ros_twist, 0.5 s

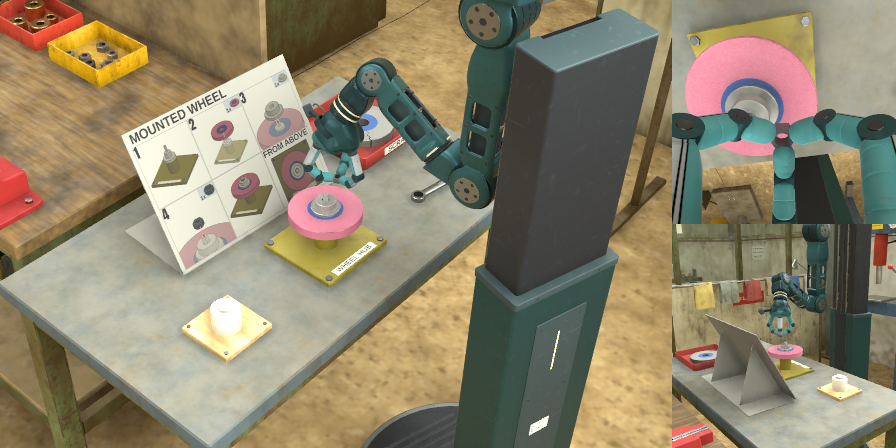R 320 148 151, 0 -1 -100, -38 -93 1, 14, tips 0 -17 135, 12 7 136, -13 7 136. Base. Camera -1026 1017 1392, 64 -41 -65, -53 -85 1

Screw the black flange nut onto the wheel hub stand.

twist: {linear: {x: -0.017, y: 0.051, z: -0.016}, angular: {x: 0.01, y: 0.00, z: 0.23}}
gripper: {position: 0.001}
thumb: {thumb_x: 0.000, thumb_y: -0.001, thumb_z: 0.002}
index: {index_x: -0.002, index_y: -0.002, index_z: -0.002}
middle: {middle_x: 0.000, middle_y: 0.000, middle_z: 0.000}
cmd_vel: {linear: {x: 0.000, y: 0.000}, angular: {z: 0.000}}
